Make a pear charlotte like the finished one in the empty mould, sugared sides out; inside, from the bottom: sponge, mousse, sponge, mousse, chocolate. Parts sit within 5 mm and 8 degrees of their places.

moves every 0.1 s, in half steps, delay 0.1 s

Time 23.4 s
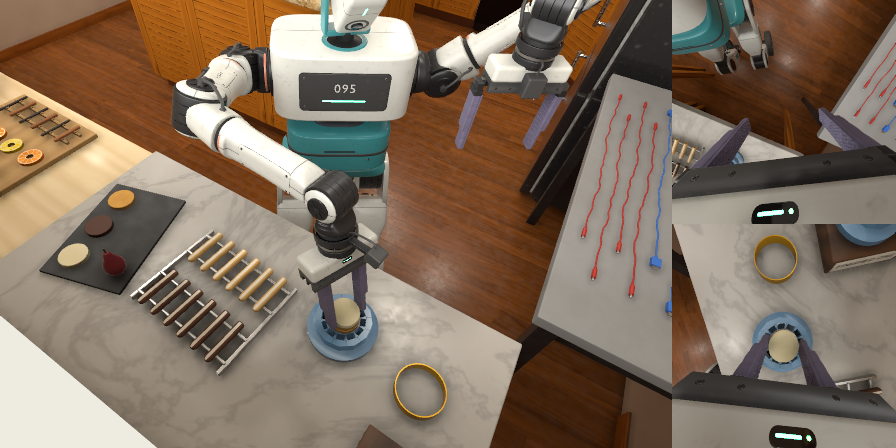C550 R509667333514597480417500444055e443602396 L581622404500600500600500504128e623571464

R500516500500498500500
R498512500
hold
hold
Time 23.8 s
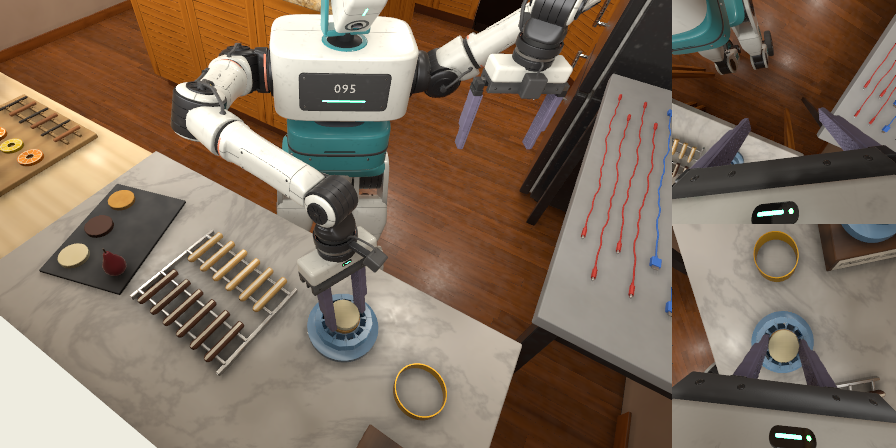C550 R509670333514597480418500443055e443603396 L581622403500600500600500504128e623571464

hold
R500500500500500500515
hold
hold
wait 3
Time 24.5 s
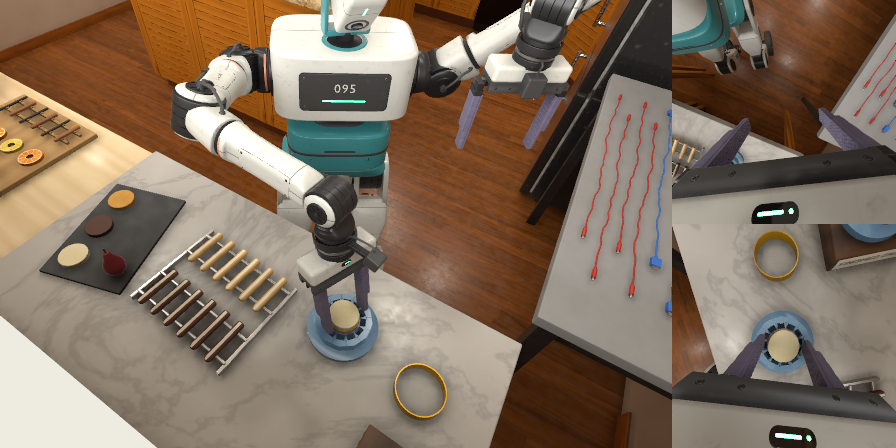C550 R509670333514597480418500443070e443603396 L581622404500600500600500504128e623571464

R494488503
R483468510500502500500
R457466526500506500500
R419484550500510500500e407468529
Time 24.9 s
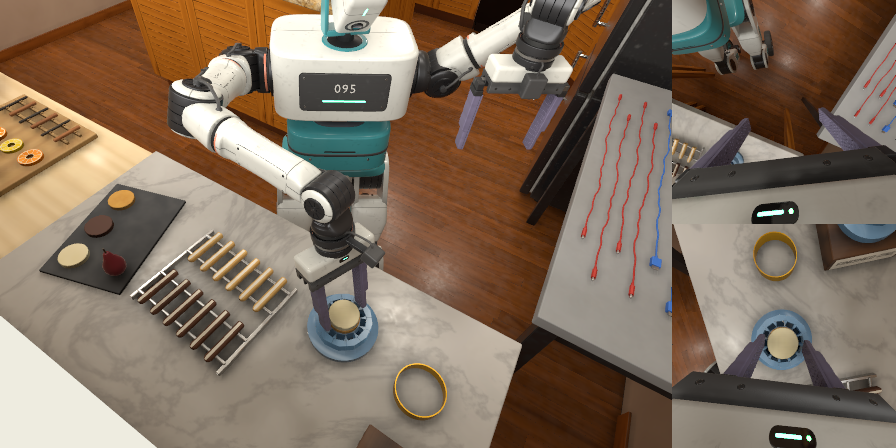C550 R507667334514597480418500443070e441601397 L582622403500600500600500504128e623571464

R393498566502512500500
R387502571502512500500
R387504571502512500500
R387504571504514500500
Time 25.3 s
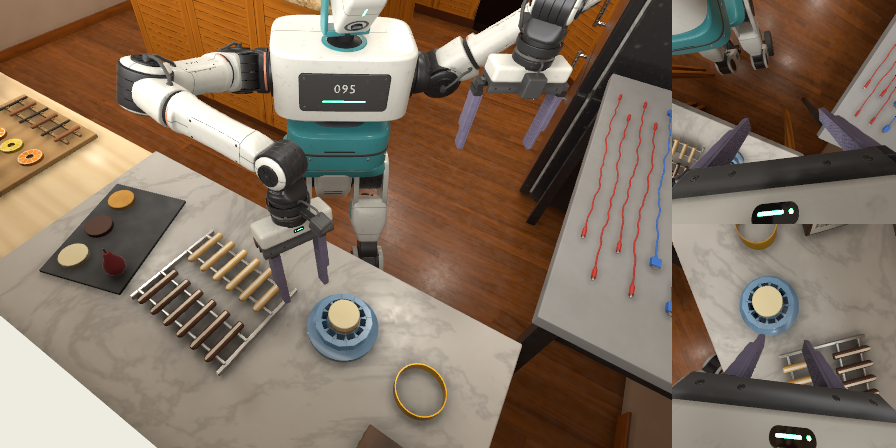C550 R487664347512597478413500450070e417596405 L581622404500600500600500504128e623571464

R387504571504514502500
R387504571504512502500e408512580
R387504569502512502500e411520588
R387504571502514500500e417536594
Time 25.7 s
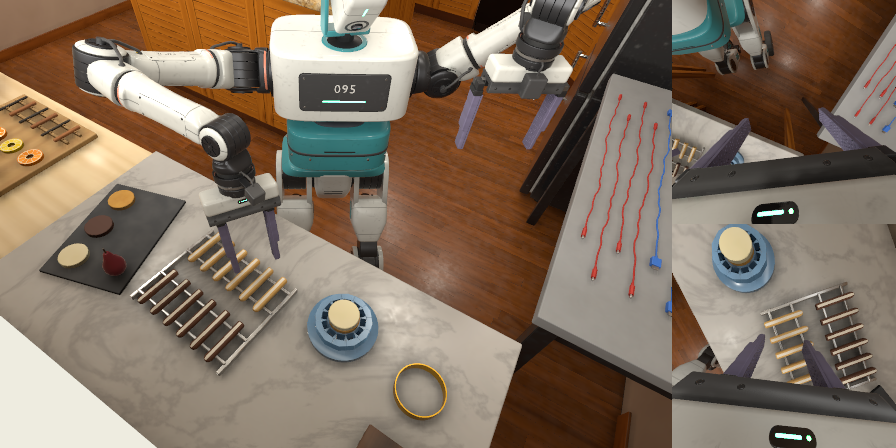C550 R462665362510597478409500459070e394598421 L581622404500600500600500504128e623572464

R387504571504514500500e424548599
R387504571504512502500
R387504571502512502500
R387502571502514502500
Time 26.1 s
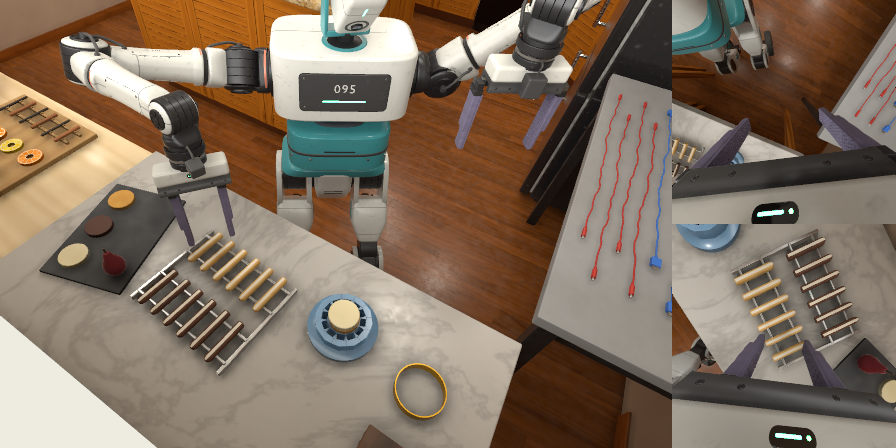C550 R437666377508597477405500468070e377608443 L581622404500600500600500504128e623572464

R385502571502514502500
R385504569502512502500
R387504571502512502500
R387504571502514502500
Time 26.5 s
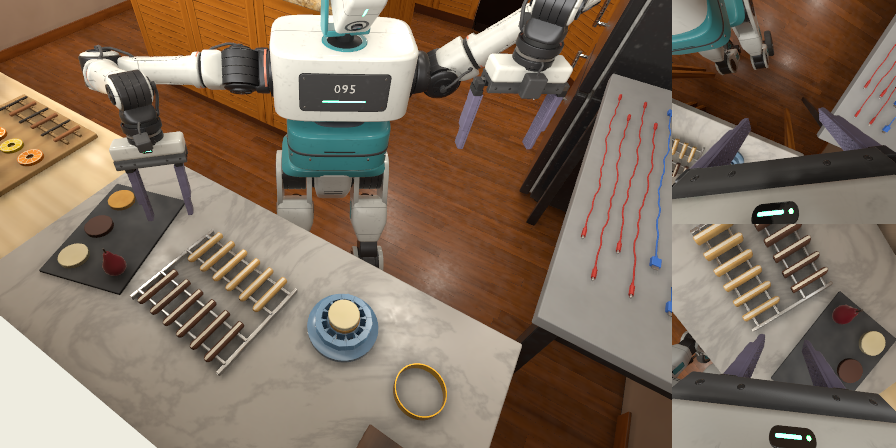C550 R413666393506597476403500477070e370628467 L581622404500600500600500504128e623572464

R387504571502514500500
R385506571504514500500e520532584
R398514562504512502500e520502586
R419526544502508504500e519490572
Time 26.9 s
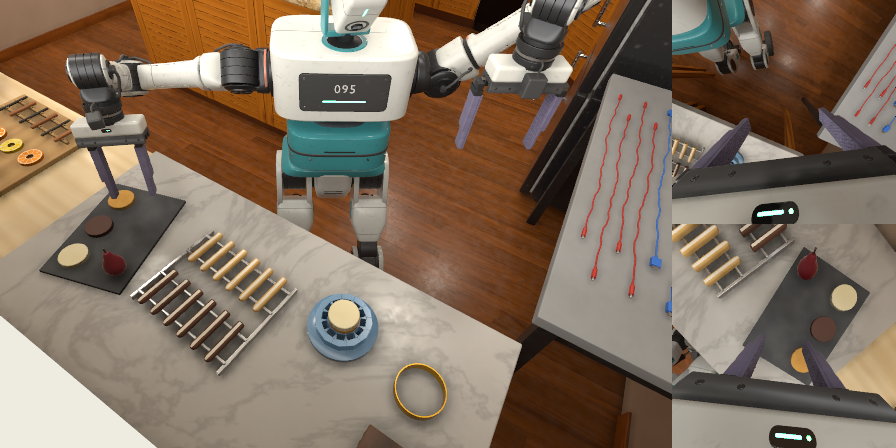C550 R388667408505597475401501487070e374642487 L581622404500600500600500504128e623572464

R447528525502506502500e513484550
R475516510e505486527
Re499488506
R500502500500500502500
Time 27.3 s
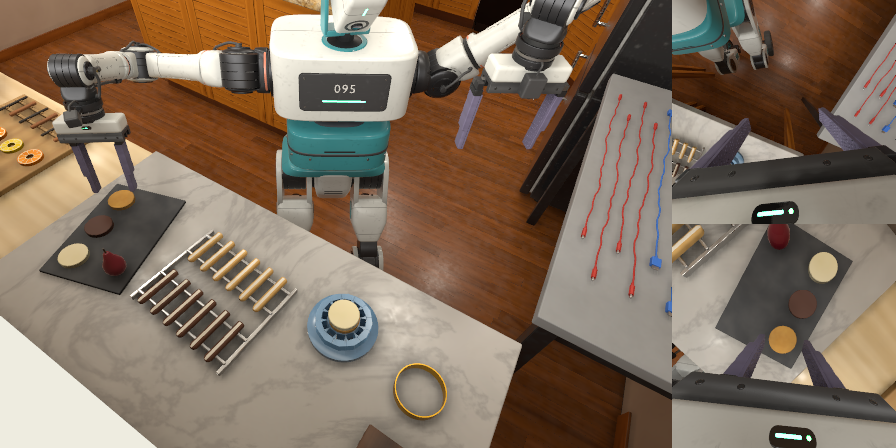C550 R376672414503597476400501492070e377639498 L581622404500600500600500504128e623571464

hold
hold
hold
R503520494
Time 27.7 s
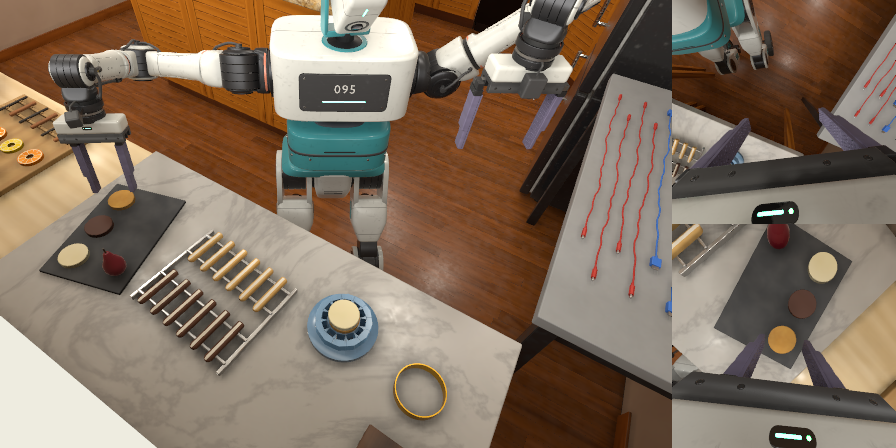C550 R376672414502597476400500492070e377639498 L581622404500600500600500504128e623572464

R507538491
R505540492
R501530494
R500516496
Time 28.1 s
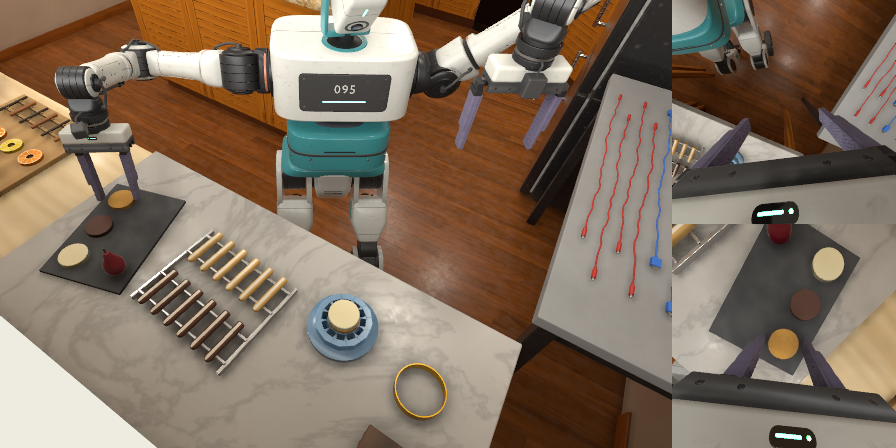C550 R377678413502597476400500492070e377639499 L581622404500600500600500504128e623572464

R500506498
hold
hold
R500500500500500500487
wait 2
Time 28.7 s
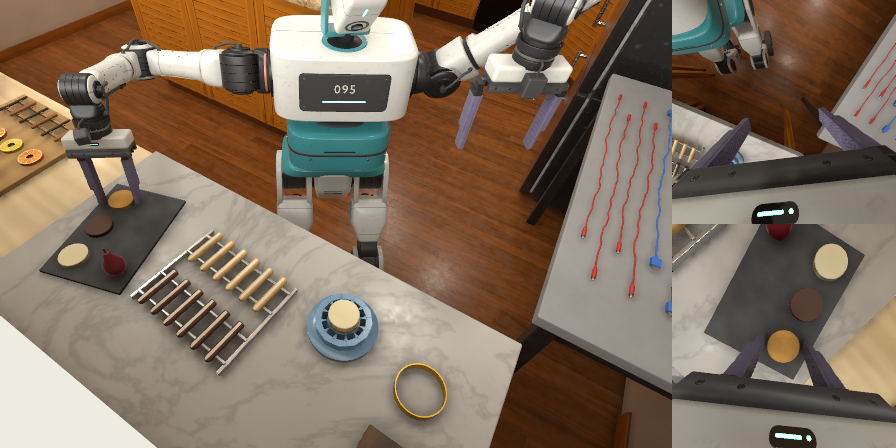C550 R377681412502597476400500492070e377639500 L581622404500600500600500504128e623572464

hold
hold
hold
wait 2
R500500500500500500497
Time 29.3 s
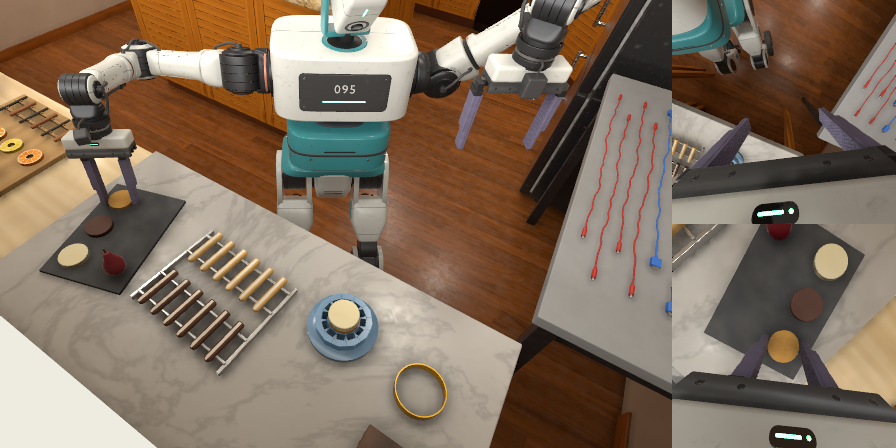C550 R377681412502597476400500492057e377639500 L581622404500600500600500504128e623572464

hold
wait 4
R500480500
R500464500e495502487
R500474500
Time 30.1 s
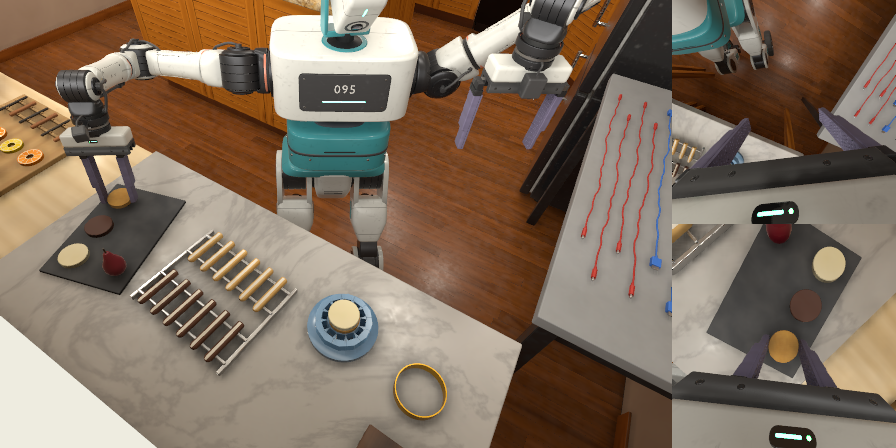C550 R377678412502597476400500492055e377638499 L581622404500600500600500504128e623572464

R500492500
hold
hold
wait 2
R515484491500498500500
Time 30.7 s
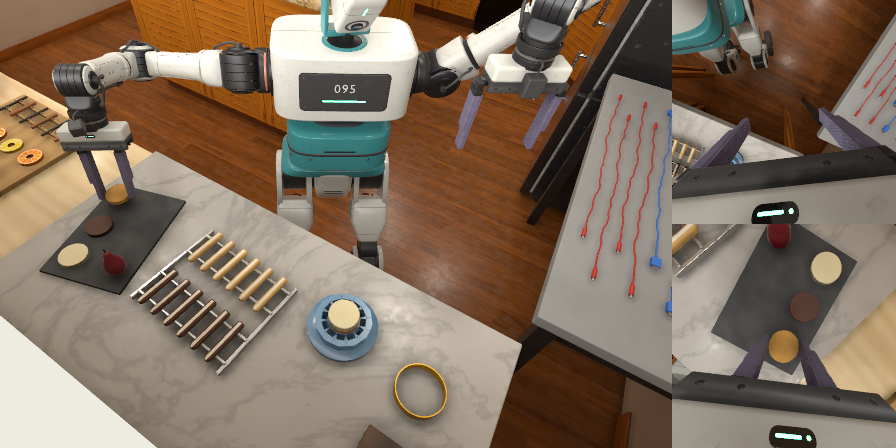C550 R377675412502597476400500492055e376639498 L581622404500600500600500504128e623571464

R534470479500496500500
R568474458500492500500
R596484441500490500500
R609490432502488500500
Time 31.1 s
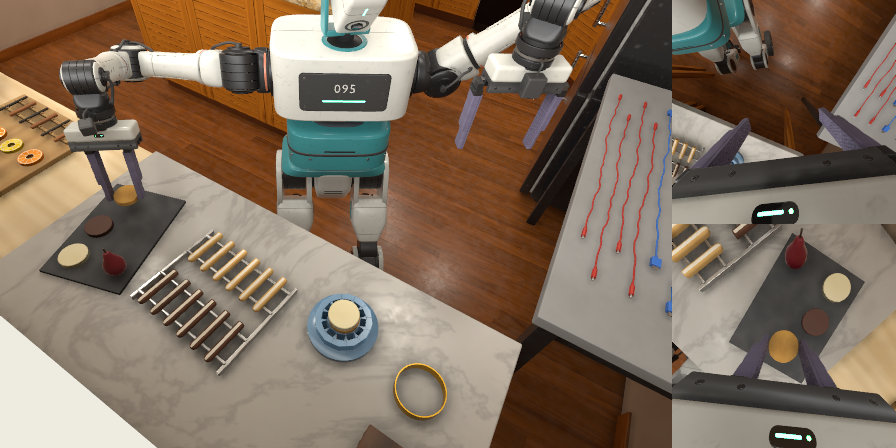C550 R388671405503597476401500487055e374636492 L581622404500600500600500504128e623571464

R611490432502486500500
R611490432500486498500
R611490432498488498500
R611488432498488498500
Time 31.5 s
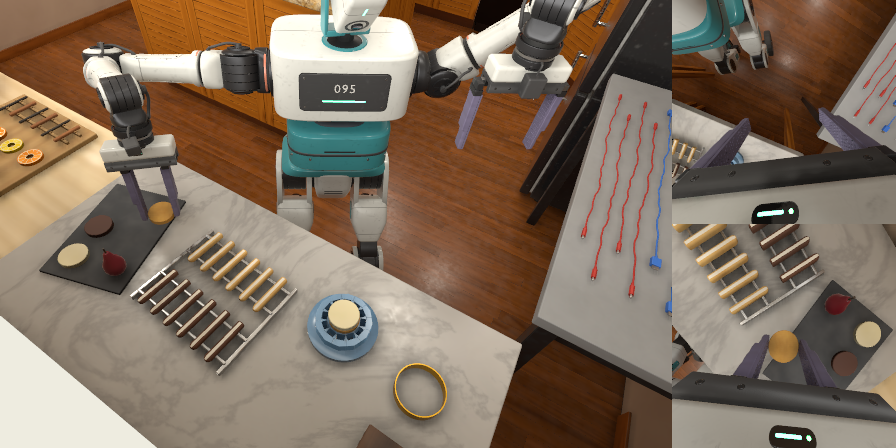C550 R413668391505597478402500478055e370626469 L581622404500600500600500504128e623571464

R613488433500488498500e526454380
R611490432500486500500e537450383
R609488430498486500500
R611488430498488498500
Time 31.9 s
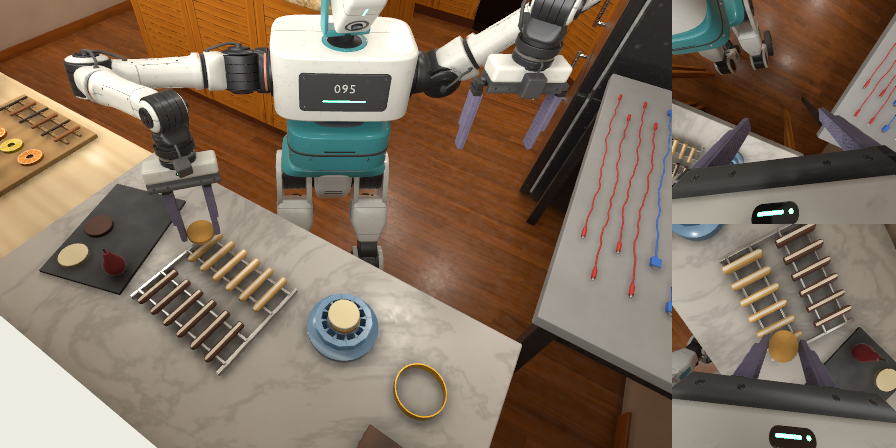C550 R437666376506597479405499468055e376616442 L581622404500600500600500504128e623571464

R611488432498488498500
R611488432498486498500
R611488430498486498500
R611488430496488498500
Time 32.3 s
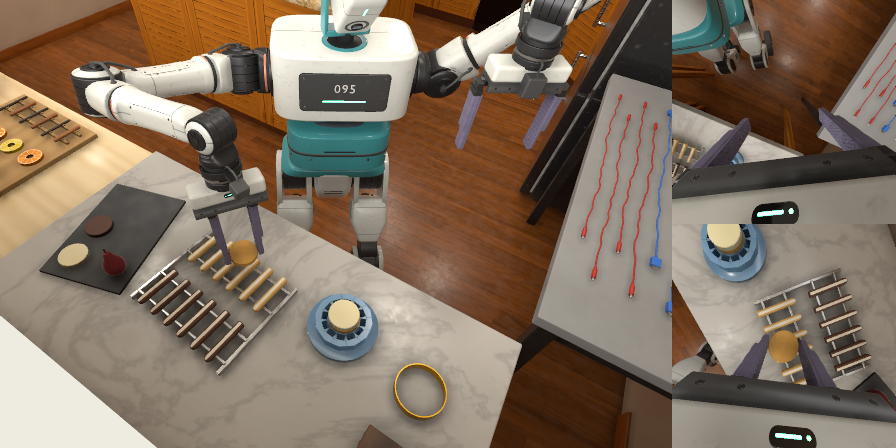C550 R462664362509598480409500459055e392609419 L581622404500600500600500504128e623571464

R609488430496488500500e597478433
R609488430498488500500
R611488428498488498500
R609490428496486498500
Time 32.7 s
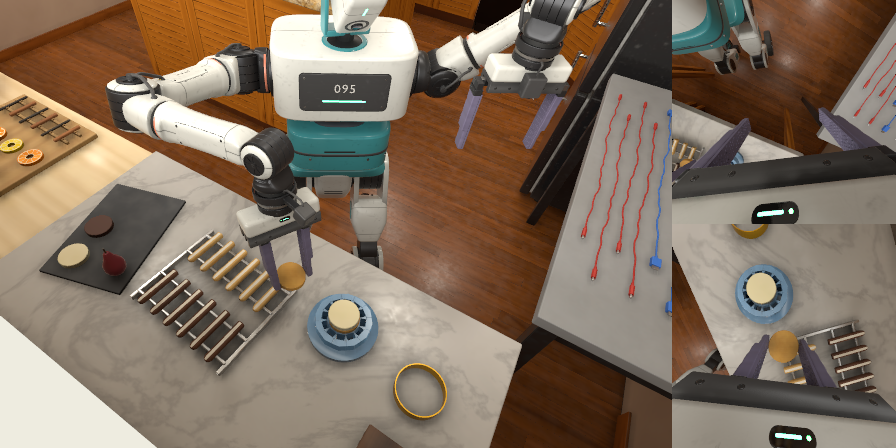C550 R487662347511598481413500451055e414605403 L581622404500600500600500504128e623571464

R605494432496486498500
R582512446496490500500
R554526461496494500500
R524520478
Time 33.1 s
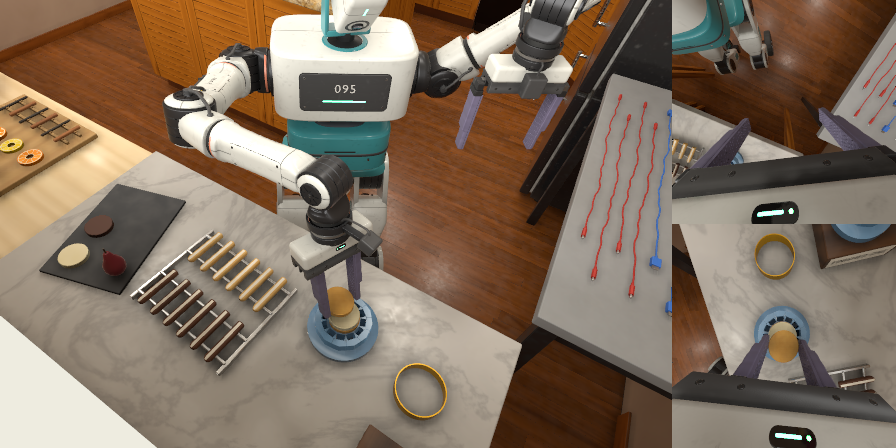C550 R508663335513597481417500444055e440606395 L582622404500600500600500504128e623571464

R503508490
hold
hold
hold
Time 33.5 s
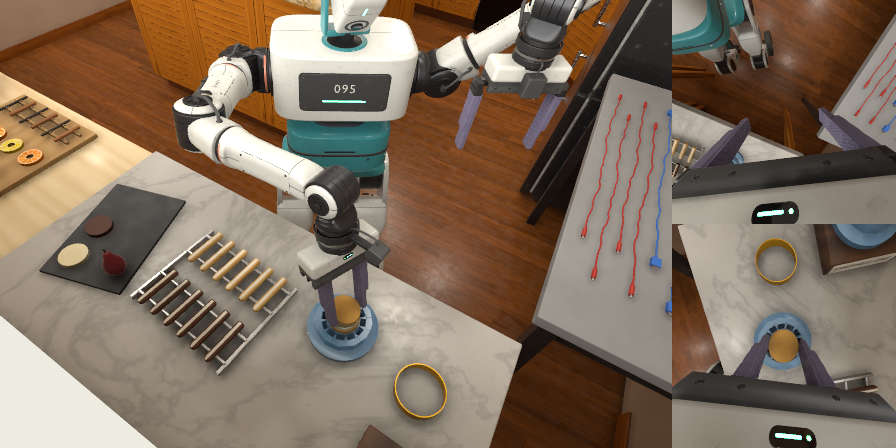C550 R509665333514597480418500443055e443608395 L581622404500600500600500504128e623571464

hold
R500508498
R500514498
R500512500
hold
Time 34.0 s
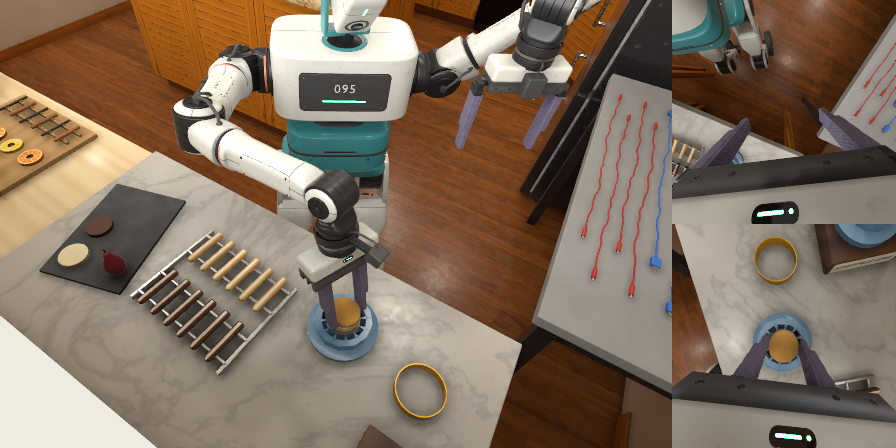C550 R509667333514597480418500443055e443609394 L581622403500600500600500504128e623571464

hold
hold
R500500500498500500515
hold
hold
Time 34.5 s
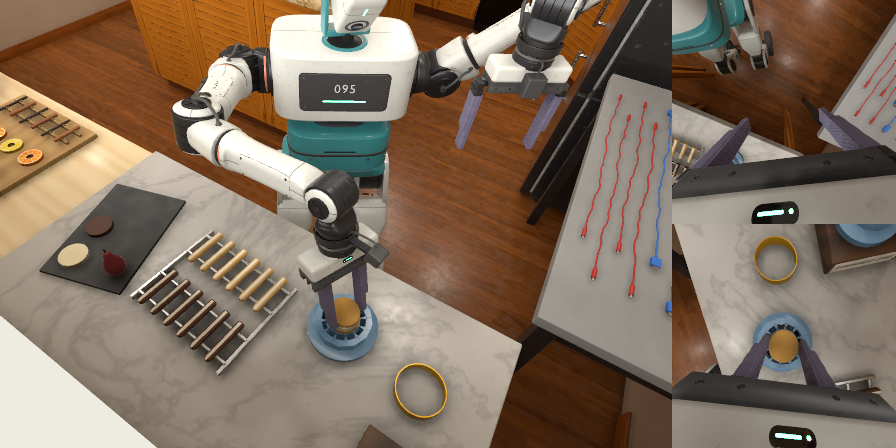C550 R509667333514597479418500443055e443609394 L581622404500600500600500504128e623571464

hold
hold
hold
R494486501
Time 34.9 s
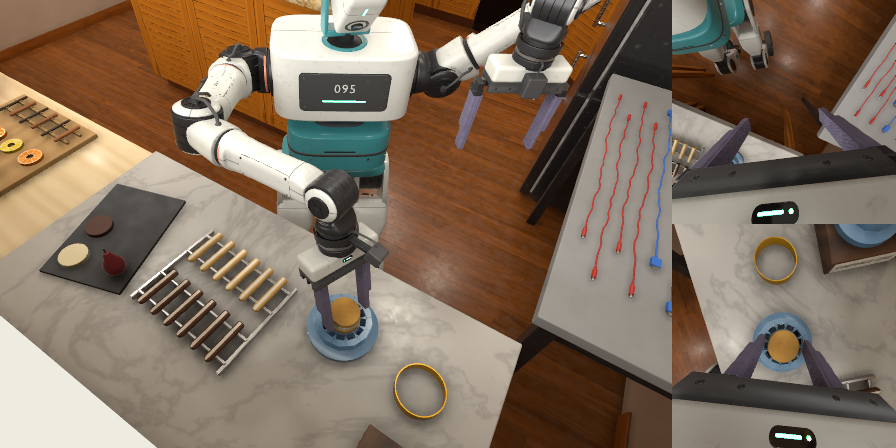C550 R509667333514597479418500443070e442609394 L581622404500600500600500504128e623571464

R483462504502502500500
R454446514502506500500
R415446524500512500500
R386456533502516500500
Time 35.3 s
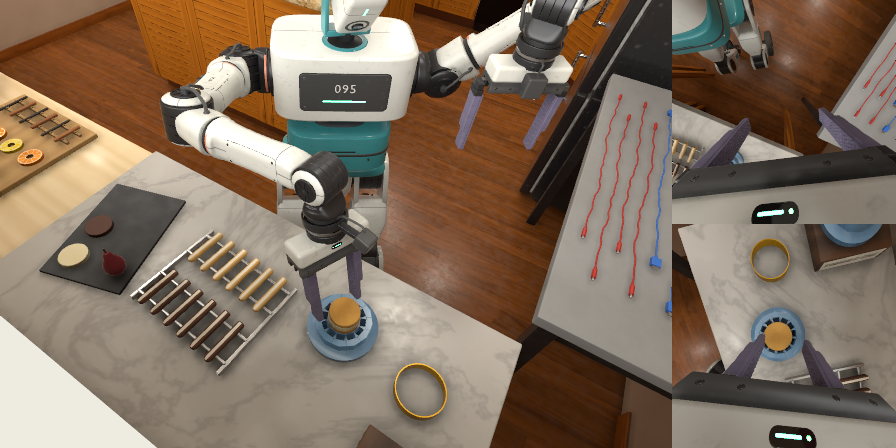C550 R502658335513597479416500446070e439606396 L582622404500600500600500504128e623571464

R376468536502516500500
R374480538502518500500
R372492538504518500500
R370498538504518500500e406504557
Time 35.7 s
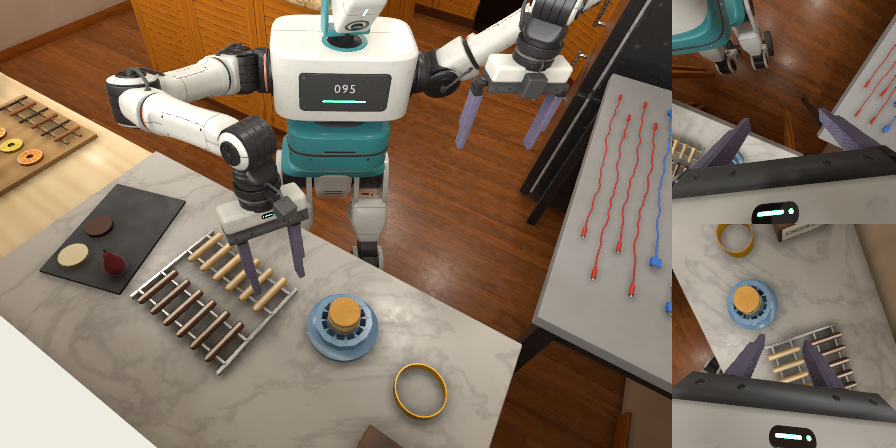C550 R475652343511597478409500458070e415603404 L581622404500600500600500504128e623571464

R370502538502518502500
R370502540502518502500
R370502540502518500500
R372500538502518500500
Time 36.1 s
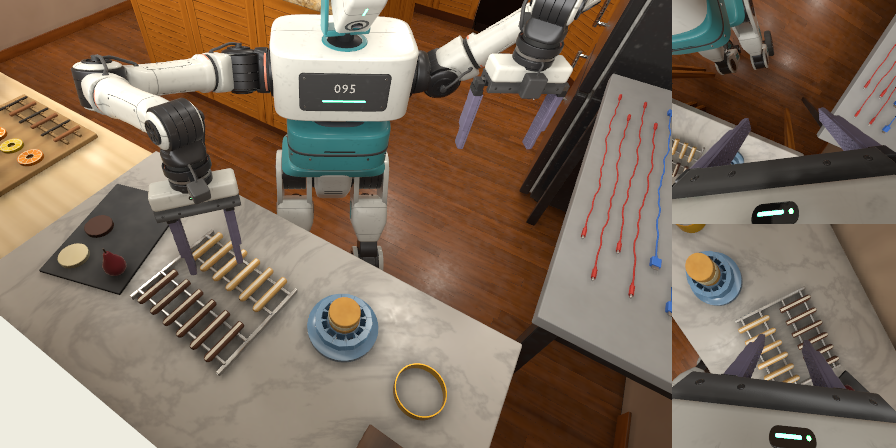C550 R446652351507597477404500470070e394605418 L581622404500600500600500504128e623571464

R372500538502518502500
R372500538502518502500
R372500538502518500500
R372502536502518502500
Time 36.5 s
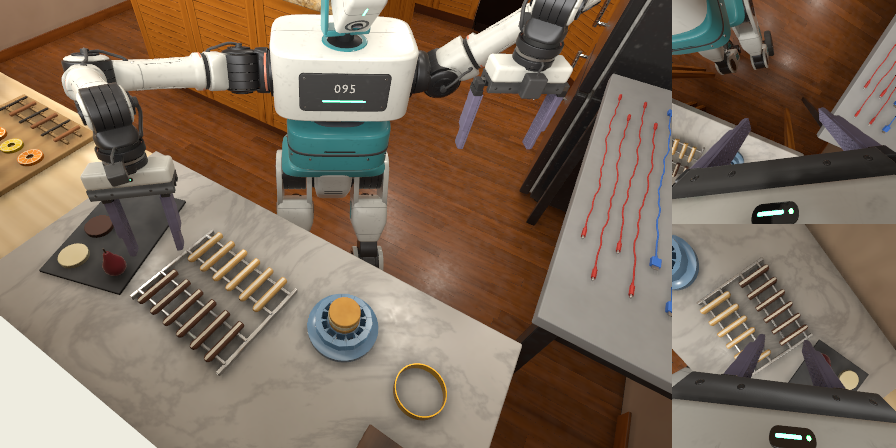C550 R418652359504597477401501484070e381611434 L581622404500600500600500504128e623571464

R372502536500518502500
R374510536500518500500
R374524538500518502500
R380542535500518502500
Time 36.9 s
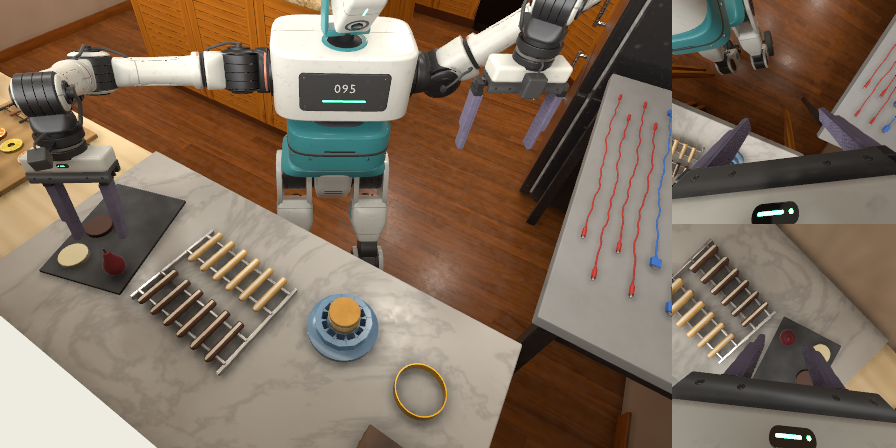C550 R390654367502597476400501497070e374617448 L581622404500600500600500504128e623571464

R386560531500516502500
R407568525500512502500
R436568514500510500500
R466550503
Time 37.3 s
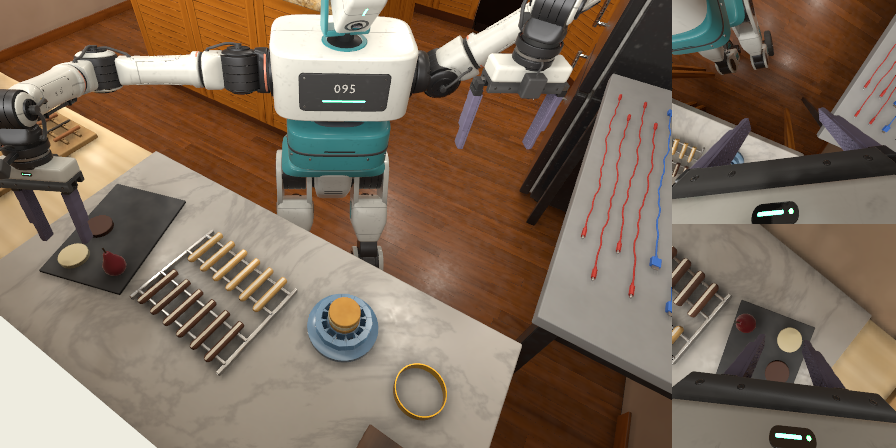C550 R367667373499597476400500508070e371623460 L581622404500600500600500504128e623571464

R488526499
R498508498
hold
hold
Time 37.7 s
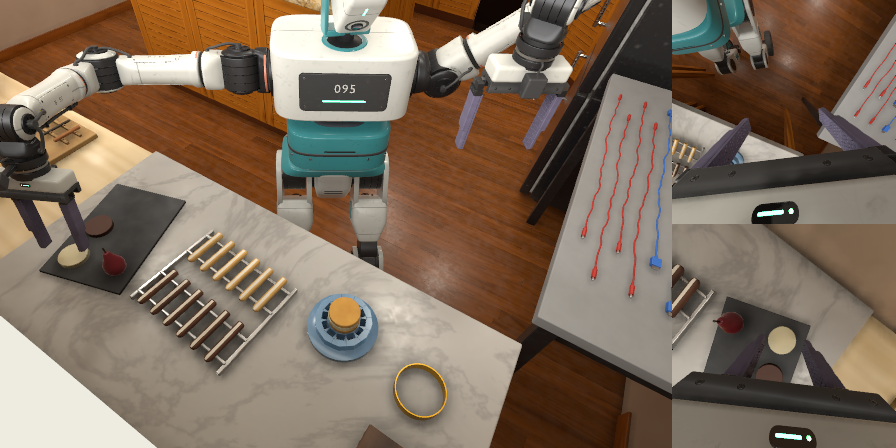C550 R364672373498597476400500509070e371624462 L581622404500600500600500504128e623571464

R502520496498500502500
R505538492
R503540490
R501530492
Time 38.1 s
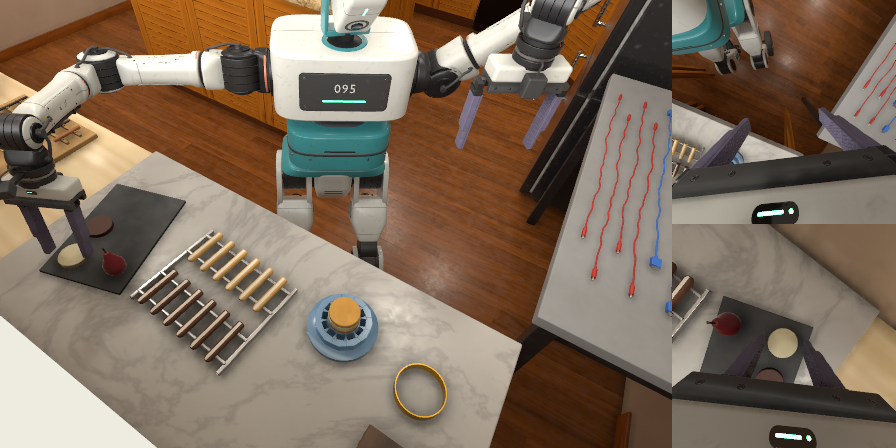C550 R365677372497597475400500509070e370625463 L581622404500600500600500504128e623571464

R500516496
R500504498
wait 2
R500500500500500500488
hold
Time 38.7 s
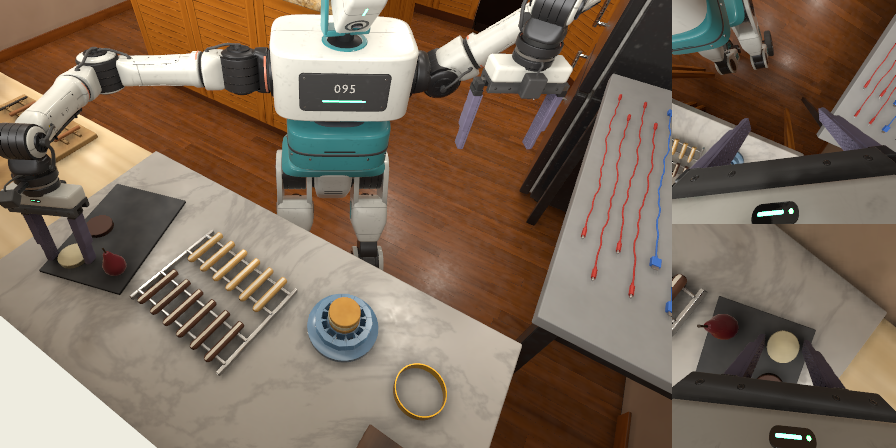C550 R365680371497597475400500509070e370625462 L581622404500600500600500504128e623571464

hold
hold
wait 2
R500500500500500500497
hold
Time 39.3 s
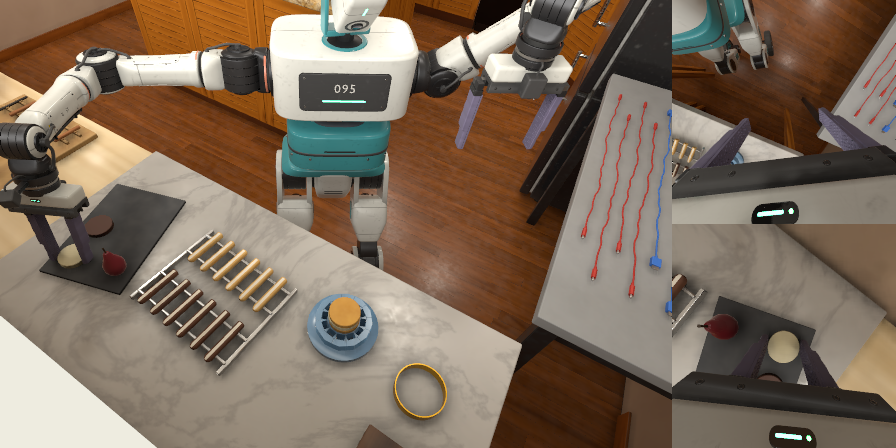C550 R365680371497597475400500509057e370625462 L581622404500600500600500504128e623571464

hold
hold
R500480500
R500464500
R500474500
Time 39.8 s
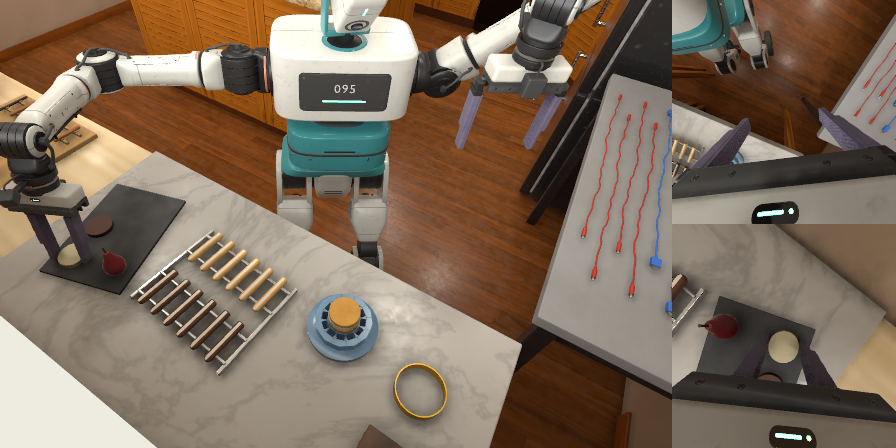C550 R365679371497597475400500510056e371625462 L581622404500600500600500504128e623571464

R500492500
hold
hold
R506470499
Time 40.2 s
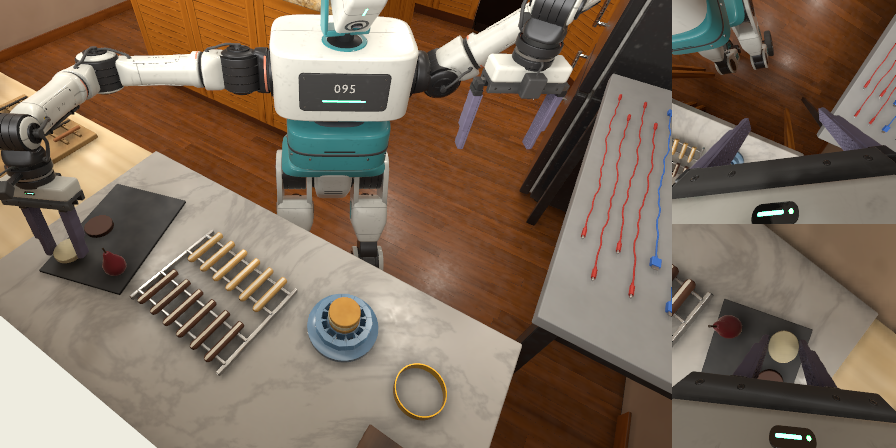C550 R365675371497597475400500509055e371624461 L581622404500600500600500504128e623571464

R517436496500498500500
R539410490502494500500
R564402482502492500500
R595428475502488500500
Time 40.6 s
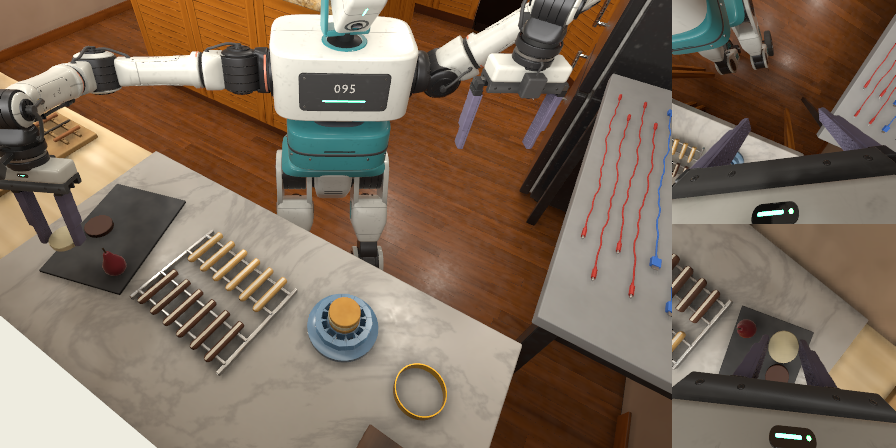C550 R371660369498597475400500507055e371622458 L581622404500600500600500504128e623571464

R618464469502484500500
R630488464502482500500e517478447
R634498463502480500500e522474444
R632500465500480500500
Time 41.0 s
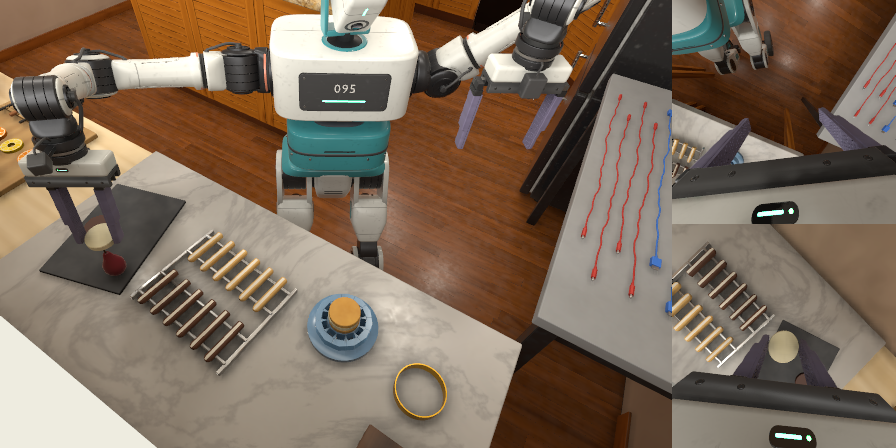C550 R401653362501597477400499492055e376616442 L581622404500600500600500504128e623571464

R632500465500482498500
R632502465500482498500
R634500463500480498500
R634500463500480498500
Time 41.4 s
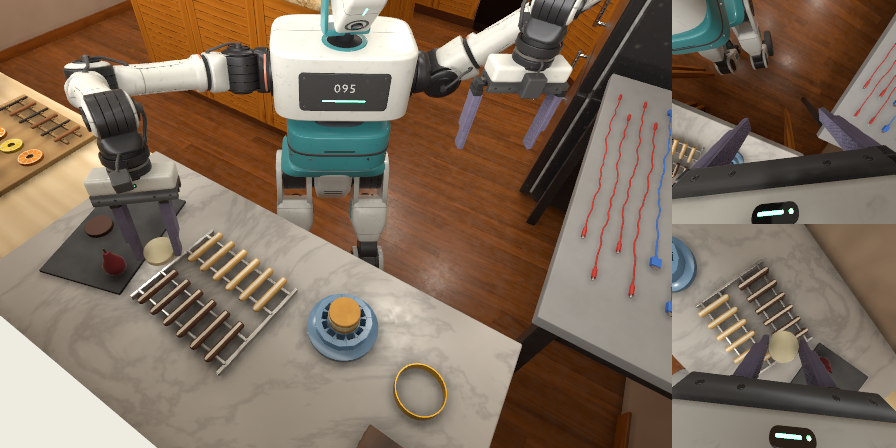C550 R426653355504597477402499480055e382613431 L581622404500600500600500504128e623571464

R632500465500482498500e565476428
R632500465500482500500
R632498465498482500500
R632500465498482498500
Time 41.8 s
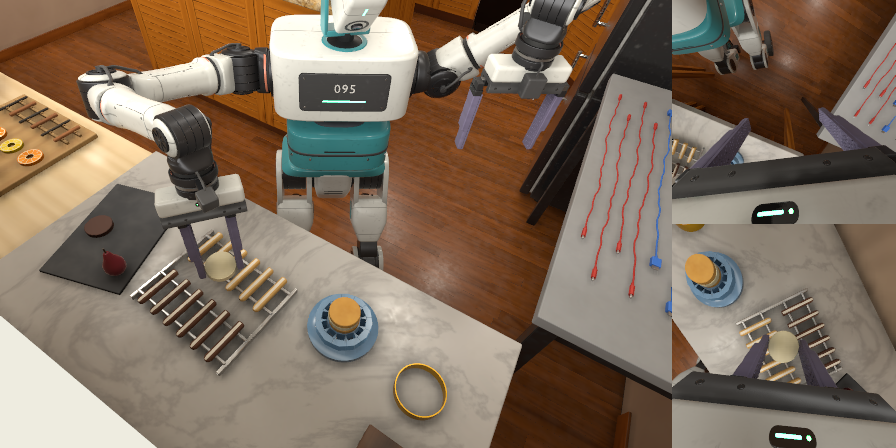C550 R456653347507598479406499466055e397608414 L581622404500600500600500504128e623571464

R632500463498482498500
R632500463498480498500
R632502465498480498500
R632506465496482498500
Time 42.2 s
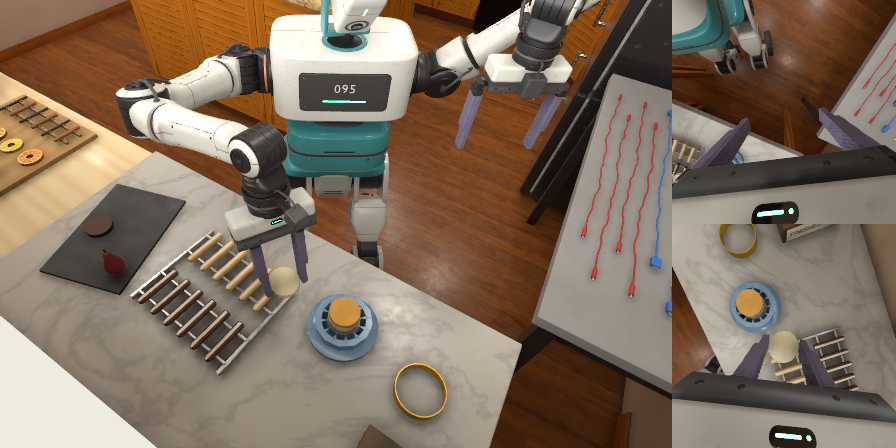C550 R485653339511597480412500453055e419606401 L581622403500600500600500504128e623571464

R624516466496484498500
R589536474498488500500
R548550485498492500500
R517536492
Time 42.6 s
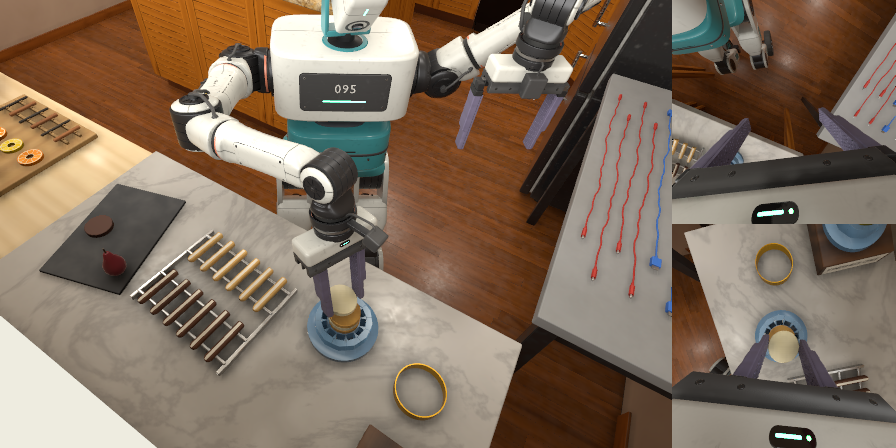C550 R508659334513597481417500444055e443608395 L582622404500600500600500504128e623571464

R502514496
hold
hold
R498500498
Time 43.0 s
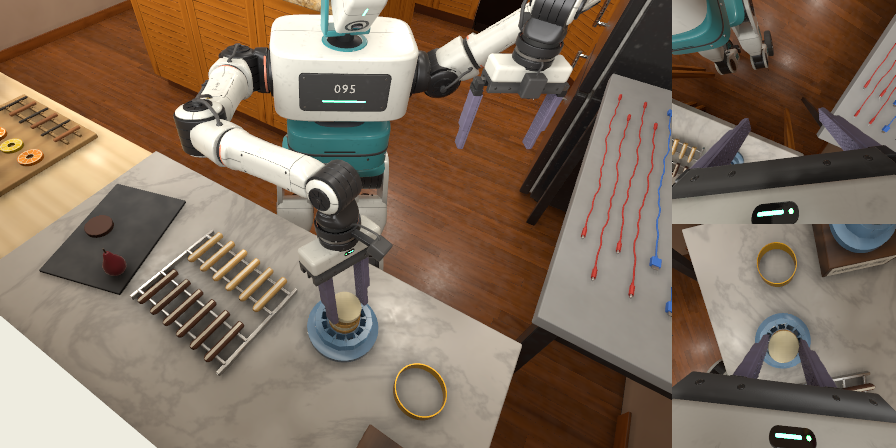C550 R510662333513597480418500443055e444610394 L581622404500600500600500504128e623571464

hold
hold
R500508500
R500514500498500500500
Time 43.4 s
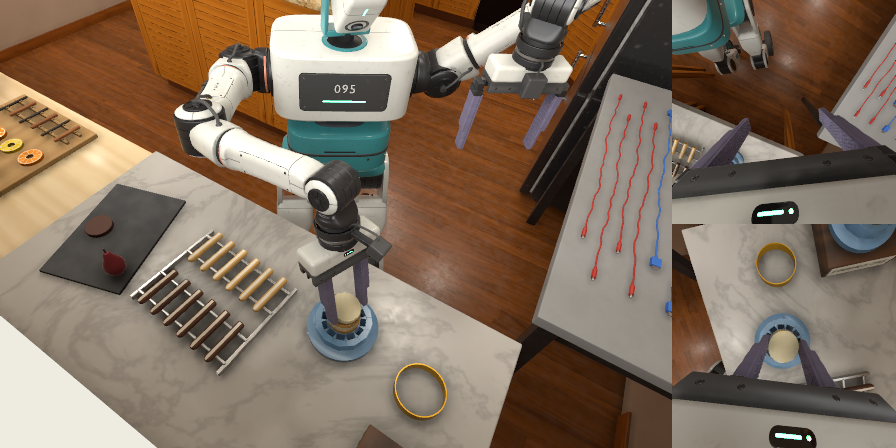C550 R509662333514597480418500443055e444610394 L581622404500600500600500504128e623571464

hold
R500502500
hold
R500500500
R500500500500500500515
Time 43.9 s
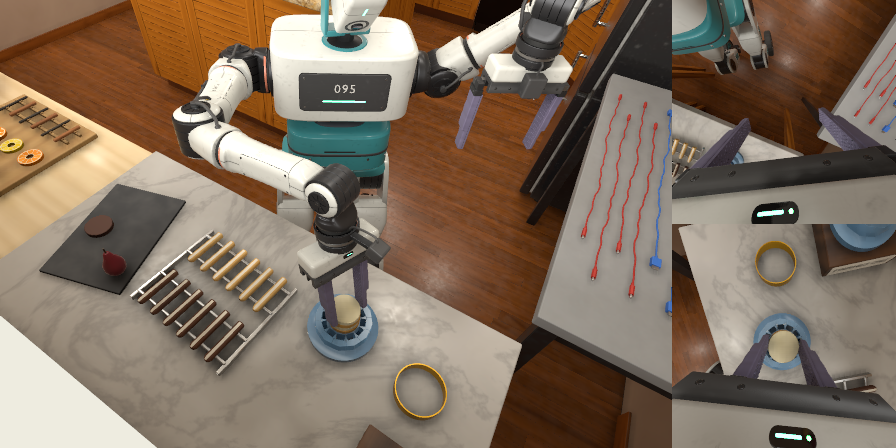C550 R509664333514597479418499443055e443611394 L581622404500600500600500504128e623571464

hold
hold
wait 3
R498498502
R487480505500502500500
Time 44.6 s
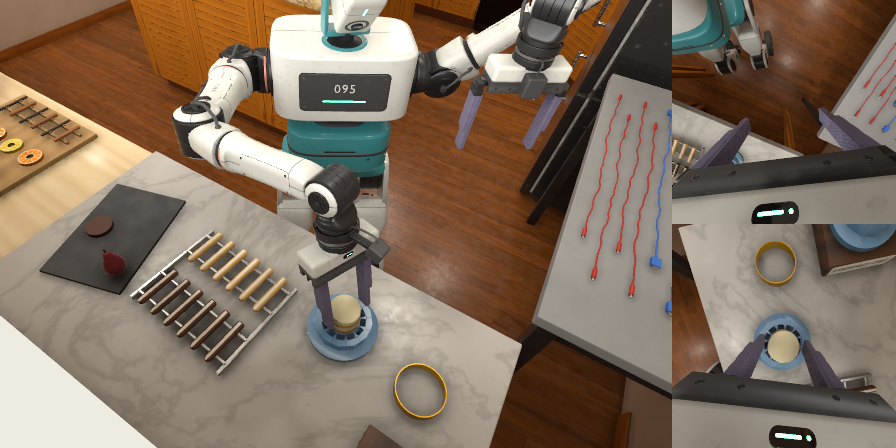C550 R509664333514597479418499443070e443611394 L581622404500600500600500504128e623571464

R473464511500504500500
R435476530502508500500
R401496545502514500500
R383506551502518500500e380496535
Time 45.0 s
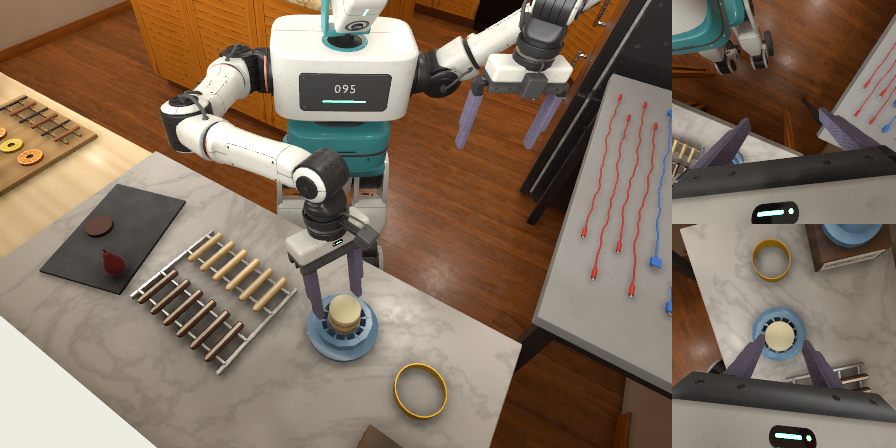C550 R502659336513597479416499446070e435609395 L582622404500600500600500504128e623571464

R380508553502518500500
R382508555504516500500
R382508555504516500500
R382508555502518500500
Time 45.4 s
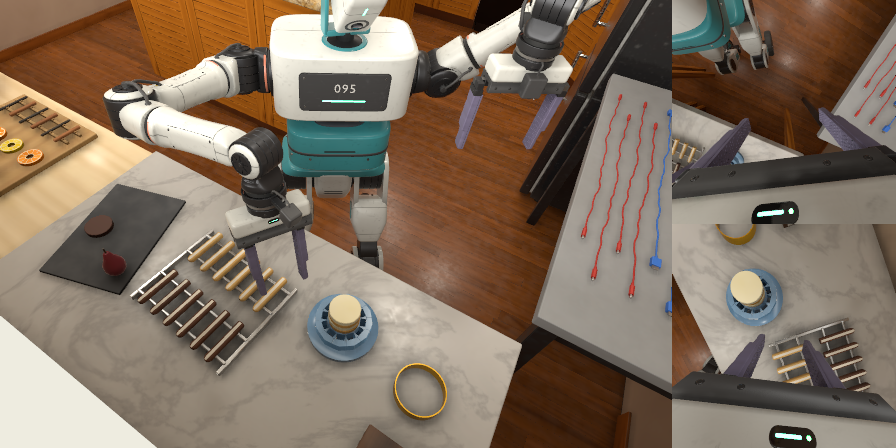C550 R476661347510597478409500458070e409609405 L581622404500600500600500504128e623571464

R382508555502518502500
R382508553504516502500
R382508553504516500500
R380508555502518500500
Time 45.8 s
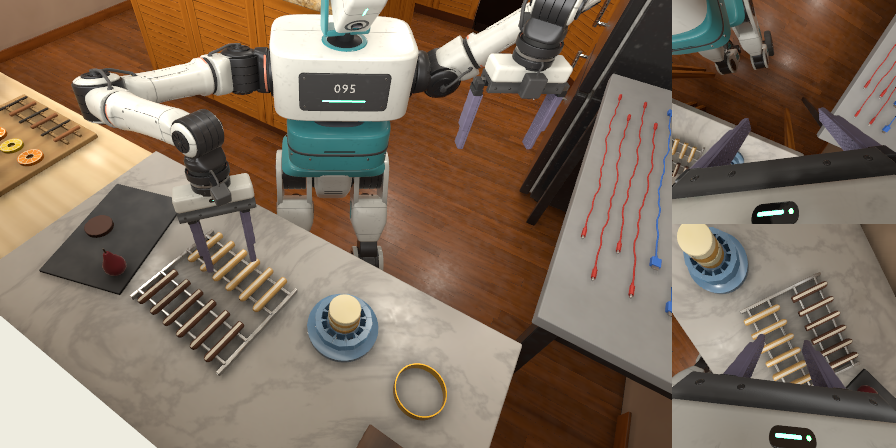C550 R451662359507597477405500470070e389613421 L581622404500600500600500504128e623571464

R380508555502518502500
R382508553502516502500
R384508553502516500500
R382508553502518500500
